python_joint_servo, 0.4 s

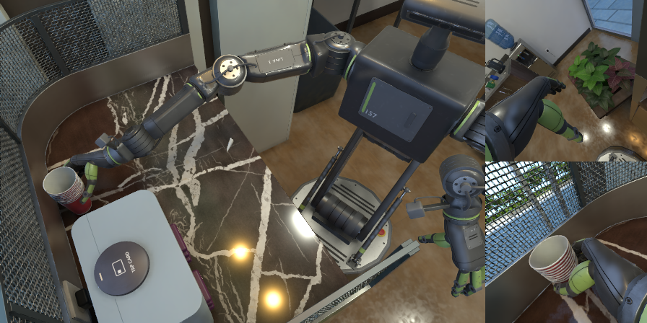R joints 93 35 -119 31 -123 25 -45, 789 -510 1028, 85 17 -51, 20 -98 0, 64, tips 15 8 125, 21 87 125, 4 86 125, -12 82 122, -28 84 109. L joints 137 52 -118 129 91 -105 128, 380 275 1083, -1 -1 -100, -47 -88 2, 96, tips 15 13 123, 21 -106 124, 4 -106 125, -12 -107 121, -28 -104 102. Torso joints 404. Base. Camera 819 108 1822, -41 -36 -84, -66 75 -1
right.servo_j([1.622, 0.614, -2.076, 0.545, -2.139, 0.429, -0.781])
right.gripper.move(0.064)
right.move_thumb(0.015, 0.008, 0.125)
right.move_index(0.021, 0.087, 0.125)
right.move_middle(0.004, 0.086, 0.125)
right.move_ring(-0.012, 0.082, 0.122)
right.move_little(-0.028, 0.084, 0.109)
left.servo_j([2.394, 0.900, -2.057, 2.243, 1.583, -1.840, 2.232])
left.gripper.move(0.096)
left.move_thumb(0.015, 0.013, 0.123)
left.move_index(0.021, -0.106, 0.124)
left.move_middle(0.004, -0.106, 0.125)
left.move_ring(-0.012, -0.107, 0.121)
left.move_little(-0.028, -0.104, 0.102)
torso.move(0.404)
base.move(0.000, 0.000, 0.000)

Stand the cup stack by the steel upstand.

right.servo_j([1.601, 0.596, -2.073, 0.510, -2.133, 0.423, -0.781])
right.gripper.move(0.049)
right.move_thumb(0.015, 0.016, 0.125)
right.move_index(0.021, 0.083, 0.126)
right.move_middle(0.004, 0.083, 0.125)
right.move_ring(-0.012, 0.081, 0.122)
left.servo_j([2.394, 0.899, -2.057, 2.241, 1.583, -1.839, 2.232])
left.move_middle(0.004, -0.107, 0.125)
left.move_ring(-0.012, -0.106, 0.122)
